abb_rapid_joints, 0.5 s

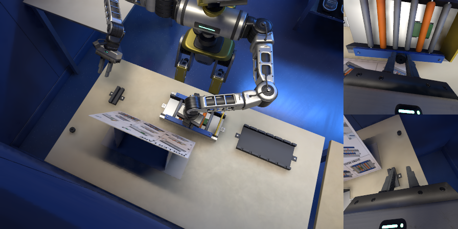R joints 108 103 -108 135 -127 61 51, 403 -403 1001, 70 -13 -70, -18 -98 0, 30. L joints 85 21 -90 86 -95 88 -126, 474 58 913, 0 0 -100, 19 98 0, 26. Torso joints 405. Base. Camera 889 117 1979, -37 -13 -92, -35 94 1
T_ROB_R: MoveAbsJ [108.2,103.1,-108.3,135.4,-127.0,60.9,51.3], vmax, fine, tool0;
T_ROB_R: g_MoveTo 30.1;
T_ROB_L: MoveAbsJ [84.9,21.1,-89.7,85.9,-94.6,88.0,-125.9], vmax, fine, tool0;
T_ROB_L: g_MoveTo 26.3;
Set_torso [404.6];
Set_base [0.0,0.0,0.0];

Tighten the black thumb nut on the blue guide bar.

T_ROB_L: MoveAbsJ [85.4,21.2,-90.4,85.8,-94.0,87.6,-164.8], vmax, fine, tool0;
T_ROB_L: g_MoveTo 41.3;
